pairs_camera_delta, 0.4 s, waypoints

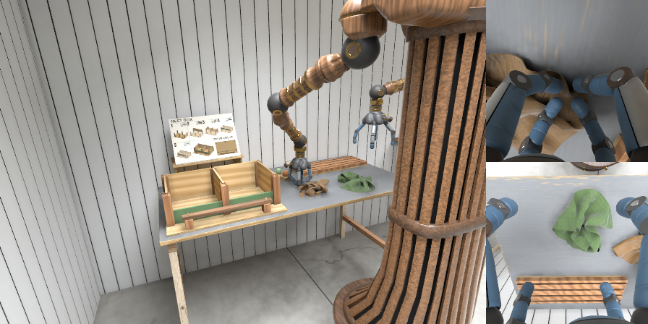R 765 -119 1577, 7 95 30, -88 -8 47, 180, tips 0 -99 179, 100 0 179, 0 100 179, -100 0 179. L 370 138 1735, 7 95 29, -95 -3 32, 28, tips 0 25 174, 22 -1 174, 0 -22 174, -22 0 174. Base. Camera 683, -7 -95 -30

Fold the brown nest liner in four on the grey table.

R: position x=-1 y=+0 z=+1 rotation rx=+0.0 ry=+0.0 rz=-0.1 grip=+1 thumb thumb_x=+0 thumb_y=+0 thumb_z=+0 index index_x=+0 index_y=+0 index_z=+0 middle middle_x=+0 middle_y=-1 middle_z=-1 ring ring_x=+0 ring_y=+0 ring_z=+0 | L: position x=+0 y=+4 z=+1 rotation rx=-0.2 ry=+0.1 rz=-0.1 grip=+21 thumb thumb_x=+0 thumb_y=+11 thumb_z=+5 index index_x=+13 index_y=+1 index_z=+5 middle middle_x=-1 middle_y=-13 middle_z=+5 ring ring_x=-13 ring_y=+0 ring_z=+5 | base forward=+0 left=-1 turn_left=+0.0
